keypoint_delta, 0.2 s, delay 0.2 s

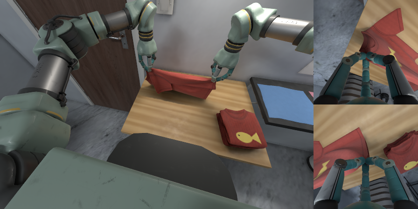R 288 374 428, 0 100 0, 28 0 -96, 2, tips 0 -10 143, 7 4 142, -8 4 142. L -46 370 512, -1 100 0, 69 0 72, 2, tips 0 10 146, 5 -4 148, -9 -5 146. Base. Camera 1349, 0 81 59, 100 0 0

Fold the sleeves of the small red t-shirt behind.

R502495509497500516506500484t500521487i475486479m526486479 L502496509526499527476499475t500472481i465521464m535519468 B500500500
